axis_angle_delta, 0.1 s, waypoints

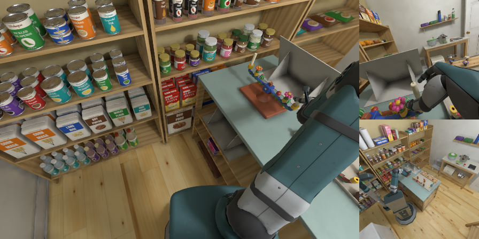R 538 -400 198, 82 -2 -57, -1 -100 1, 35, tips 15 12 124, 15 81 126, 6 44 72. Base. Head 0 54. Camera 13 173 768, 58 0 -81, 0 -100 0

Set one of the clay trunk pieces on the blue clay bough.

rotation: 0.78 0.53 -0.35 0.8; gripper: 3.6; thumb: 0.0 0.0 0.0; index: 0.0 0.0 0.0; middle: 0.0 0.0 0.2
base: 0.0 0.0 0.0
